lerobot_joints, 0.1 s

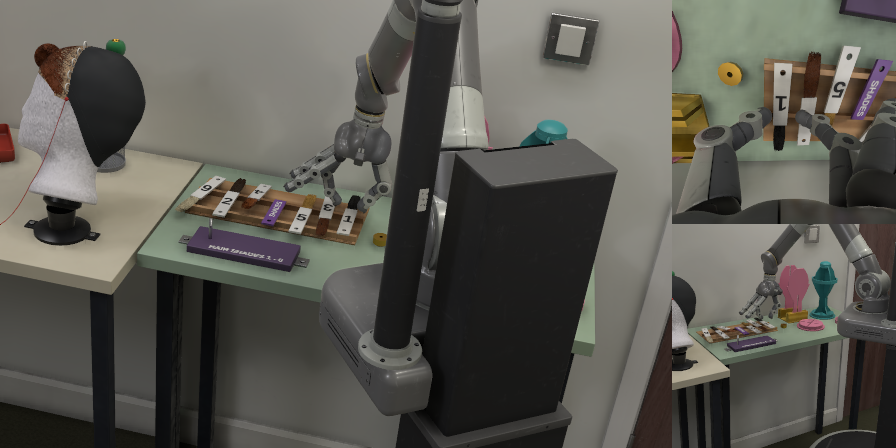R joints 13 31 1 108 -5 45 -86, 583 -86 67, 5 8 -100, 54 83 9, 32, tips 0 -29 176, 30 123 158, 0 26 178, -30 123 158. Torso joints 746. Base. Camera -1078 771 1059, 78 -39 -49, -40 -91 9
{"j1.pos": 13.1, "j2.pos": 31.0, "j3.pos": 1.4, "j4.pos": 108.2, "j5.pos": -5.0, "j6.pos": 45.4, "j7.pos": -85.8, "grip.pos": 21, "thumb_x.pos": 0.0, "thumb_y.pos": -29.0, "thumb_z.pos": 175.6, "index_x.pos": 30.3, "index_y.pos": 123.4, "index_z.pos": 158.3, "middle_x.pos": 0.0, "middle_y.pos": 26.3, "middle_z.pos": 178.1, "ring_x.pos": -30.3, "ring_y.pos": 123.4, "ring_z.pos": 158.2, "t1.pos": 746.0, "forward.pos": 0.0, "left.pos": 0.0, "turn_left.pos": 0.0}

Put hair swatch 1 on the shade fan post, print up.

{"j1.pos": 13.3, "j2.pos": 31.8, "j3.pos": 1.4, "j4.pos": 108.5, "j5.pos": -4.5, "j6.pos": 44.0, "j7.pos": -85.4, "grip.pos": 21, "thumb_x.pos": 0.0, "thumb_y.pos": -28.4, "thumb_z.pos": 175.4, "index_x.pos": 30.3, "index_y.pos": 125.4, "index_z.pos": 156.8, "middle_x.pos": 0.0, "middle_y.pos": 26.7, "middle_z.pos": 178.2, "ring_x.pos": -30.3, "ring_y.pos": 125.4, "ring_z.pos": 156.8, "t1.pos": 745.9, "forward.pos": 0.0, "left.pos": 0.0, "turn_left.pos": 0.0}
